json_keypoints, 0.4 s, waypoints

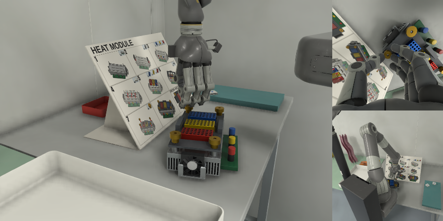R 450 132 112, 0 0 -100, -96 29 0, 14, tips 0 -20 176, 30 17 178, 0 18 178, -30 17 178. Base. Camera -67 699 361, 69 -64 -35, -68 -73 0
{"arm": {"points": [449.4, 131.9, 232.2, 466.2, 127.5, 112.3, 433.5, 137.4, 112.2], "thumb": [0.0, -19.9, 175.7], "index": [30.3, 17.2, 178.0], "middle": [0.0, 17.6, 178.3], "ring": [-30.3, 17.1, 178.0]}, "base": [0.0, 0.0, 0.000]}

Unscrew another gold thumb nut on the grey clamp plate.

{"arm": {"points": [449.5, 132.1, 222.0, 465.8, 126.8, 102.1, 434.0, 137.7, 102.0], "thumb": [0.0, -19.6, 175.5], "index": [30.3, 17.4, 178.1], "middle": [0.0, 17.7, 178.2], "ring": [-30.3, 17.4, 178.1]}, "base": [0.0, 0.0, 0.001]}
